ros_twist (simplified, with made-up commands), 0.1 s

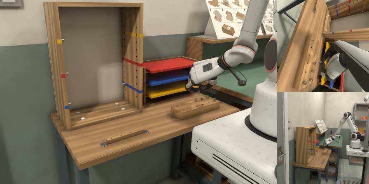R 553 -225 105, 51 -40 -76, 54 84 -7, 0, tips 24 54 154, 26 80 156, 9 62 100, -14 58 89, -30 57 80. Base. Camera -181 561 480, 80 -49 -35, -52 -85 0

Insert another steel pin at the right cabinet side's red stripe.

twist: {linear: {x: 0.070, y: 0.215, z: 0.063}, angular: {x: -0.48, y: 0.26, z: 0.30}}
gripper: {position: 0.000}
thumb: {thumb_x: 0.000, thumb_y: 0.000, thumb_z: 0.000}
index: {index_x: 0.000, index_y: 0.000, index_z: 0.000}
middle: {middle_x: 0.000, middle_y: 0.000, middle_z: 0.000}
ring: {ring_x: 0.000, ring_y: 0.000, ring_z: 0.000}
little: {little_x: 0.000, little_y: 0.000, little_z: 0.000}
cmd_vel: {linear: {x: 0.000, y: 0.000}, angular: {z: 0.00}}
